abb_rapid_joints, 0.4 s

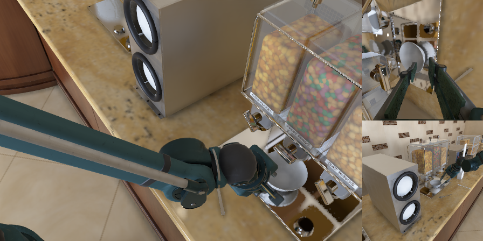R joints 25 10 135 18 62 -119, 734 -231 113, 54 6 -84, -84 1 -54, 38. Torso joints 81. Camera 285 -474 954, 35 51 -79, 82 -57 0
MoveAbsJ [24.7,10.4,134.6,18.1,62.4,-119.4], vmax, fine, tool0;
g_MoveTo 38.5;
Set_torso [80.9];

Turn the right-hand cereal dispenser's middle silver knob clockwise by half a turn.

MoveAbsJ [30.5,8.0,141.1,37.5,53.5,-133.3], vmax, fine, tool0;
g_MoveTo 49.4;
